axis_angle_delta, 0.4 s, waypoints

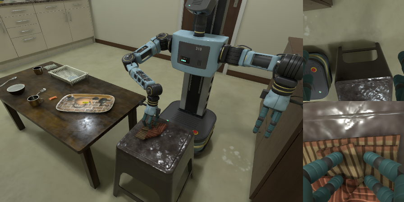R 484 -68 0, 18 0 -98, -98 1 -18, 26, tips 18 -21 131, 19 21 131, -19 23 131, -19 -23 131. L 489 446 277, 0 0 -100, 100 -9 0, 112, tips 19 66 131, 19 -66 131, -19 -66 131, -19 66 131. Camera 1128 350 705, -69 -44 -57, -54 84 1

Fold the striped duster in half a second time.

right position: 0.0 0.0 0.0; gripper: 1.5; thumb: 0.0 0.7 0.0; index: 0.0 -0.6 0.0; middle: 0.0 -0.8 0.0; ring: 0.0 0.8 0.0
left position: 0.0 0.0 0.0
